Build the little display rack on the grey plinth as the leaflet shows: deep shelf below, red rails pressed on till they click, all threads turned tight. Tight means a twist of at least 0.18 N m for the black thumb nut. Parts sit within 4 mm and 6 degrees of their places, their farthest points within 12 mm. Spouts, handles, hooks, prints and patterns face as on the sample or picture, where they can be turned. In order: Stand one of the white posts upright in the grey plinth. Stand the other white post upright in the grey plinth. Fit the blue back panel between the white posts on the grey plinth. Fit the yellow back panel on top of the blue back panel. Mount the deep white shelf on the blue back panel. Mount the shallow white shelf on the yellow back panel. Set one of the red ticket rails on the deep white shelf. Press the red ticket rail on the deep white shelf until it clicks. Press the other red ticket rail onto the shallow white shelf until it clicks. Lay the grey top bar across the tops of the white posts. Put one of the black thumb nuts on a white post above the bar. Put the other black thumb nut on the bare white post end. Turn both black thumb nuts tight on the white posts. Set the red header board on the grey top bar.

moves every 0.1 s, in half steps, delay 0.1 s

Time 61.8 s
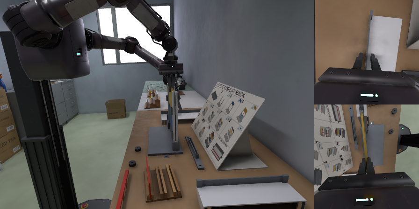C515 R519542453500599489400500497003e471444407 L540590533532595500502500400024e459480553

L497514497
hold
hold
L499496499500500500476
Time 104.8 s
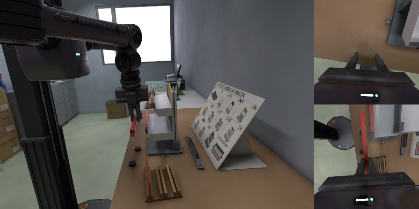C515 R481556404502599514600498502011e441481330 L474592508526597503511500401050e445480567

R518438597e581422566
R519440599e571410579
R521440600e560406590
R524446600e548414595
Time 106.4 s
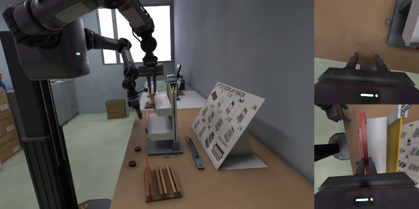C515 R496542455502599514600498502011e474454377 L474592508526597503511500401050e445480567

hold
R497498494
hold
R497498494
hold
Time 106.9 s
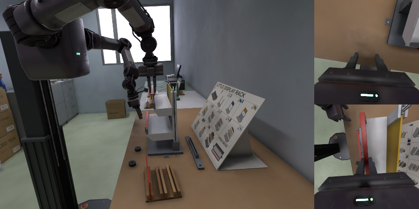C515 R496542455502599514600498502011e473454377 L474592508526597503511500401050e445480567

hold
hold
R499500499
R500504497
R500508497
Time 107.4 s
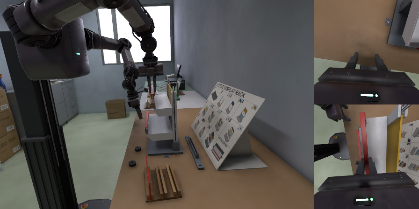C515 R496542455502599514600498502011e473454377 L474592508526597503511500401050e445480567

R500510497
R500510497
R500510497
R499510499
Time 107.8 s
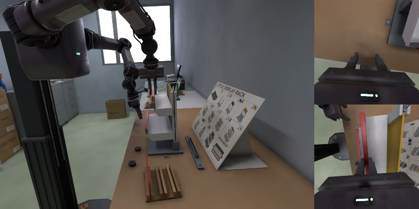C515 R497544455502599514600498502011e474455377 L474592508526597503511500401050e445480567

R497512497499500499500
R498514496
R498516496
R497516497
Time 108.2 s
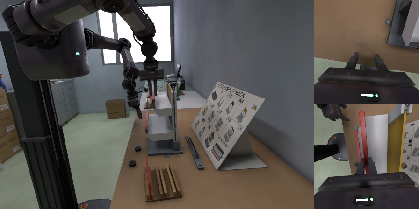C515 R497546455502599516600497502011e474457376 L474592508526597503511500401050e445480567

R497514497
R497514497
R499518499
R500522497
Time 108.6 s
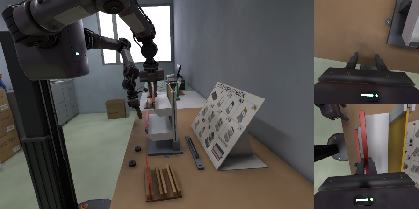C515 R497548455503599516600497502011e474457376 L474592508526597503511500401050e445480567

R500528497
R500532497
R503500500500500500500
R501500499499500501500
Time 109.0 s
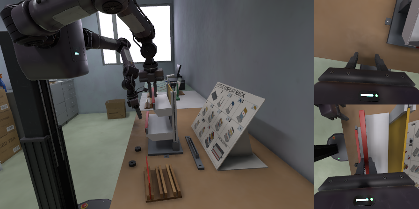C515 R497548455503599515600496502011e474458377 L474592508526597503511500401050e445480567

hold
hold
hold
hold
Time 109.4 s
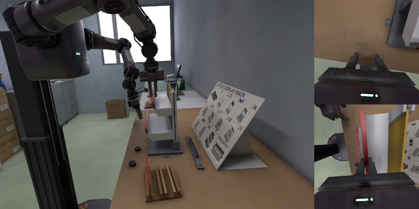C515 R497547455502599515600497502011e474457377 L474592508526597503511500401050e445480567

R498502496
R498496496
R497488497
R497482497
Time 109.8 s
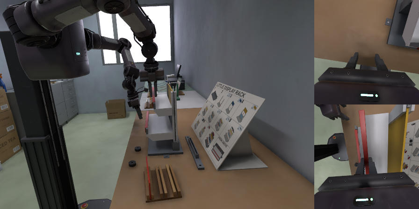C515 R497547455502599515600497502011e474457376 L474592508526597503511500401050e445480567

R496480499
hold
R497496497
hold
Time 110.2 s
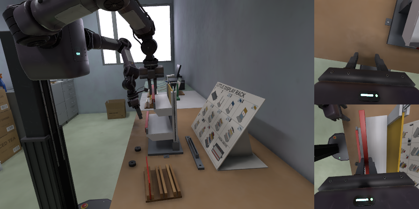C515 R497544455502599515600497502011e474456376 L474592508526597503511500401050e445480567

R500498497
hold
R497498497499500499500
R497500497
R499504499
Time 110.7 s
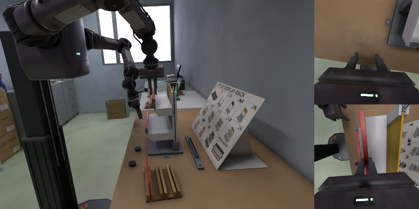C515 R497544455503599514600497502011e474456376 L474592508526597503511500401050e445480567

R500508497
R498510496
R498512496500500500500
R497510497
